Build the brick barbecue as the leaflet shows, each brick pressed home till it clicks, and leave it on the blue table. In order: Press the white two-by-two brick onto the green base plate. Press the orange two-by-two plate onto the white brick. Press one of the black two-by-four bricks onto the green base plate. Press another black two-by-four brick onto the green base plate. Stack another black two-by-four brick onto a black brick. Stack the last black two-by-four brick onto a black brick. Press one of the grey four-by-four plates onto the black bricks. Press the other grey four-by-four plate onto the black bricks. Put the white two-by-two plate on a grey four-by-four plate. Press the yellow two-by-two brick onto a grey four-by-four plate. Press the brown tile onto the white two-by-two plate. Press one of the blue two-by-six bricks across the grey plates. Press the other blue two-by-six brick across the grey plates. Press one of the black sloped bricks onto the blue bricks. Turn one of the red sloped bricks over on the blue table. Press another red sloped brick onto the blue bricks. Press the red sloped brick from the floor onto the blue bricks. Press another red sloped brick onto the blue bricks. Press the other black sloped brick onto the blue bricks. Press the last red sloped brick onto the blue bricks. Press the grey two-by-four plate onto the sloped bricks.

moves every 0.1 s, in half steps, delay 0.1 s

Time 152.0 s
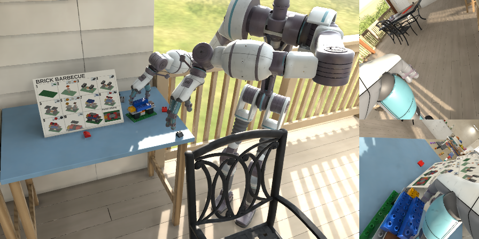C533 R452732649488598515422500437061t521502654i521611655m509555579e556700737 L508667514500600500554500584119t521513652i530370654m506370654e630598495

R497502497
R499504499
R500508500
R501512499
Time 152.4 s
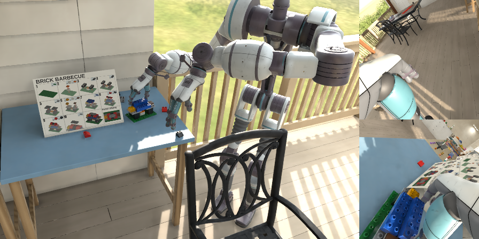C533 R452733648488598515422500437061t520502654i521611655m509556579e555701737 L508667514500600500554500584119t521513652i530370654m506370654e630597495

R503512497t502525500
R503512497
R501512499
R500508500
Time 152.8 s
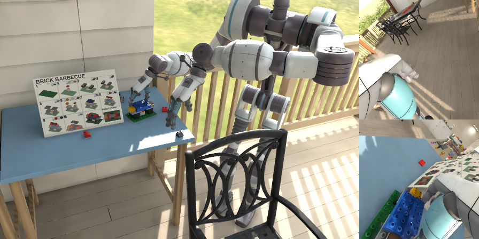C533 R452735648488598515422500437061t520501654i521611655m509556579e556701736 L508667514500600500554500584119t521513652i530370654m506370654e630598495

R500504500
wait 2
Rt501513501i501488501
Rt500499500i500500501
Ri500501500
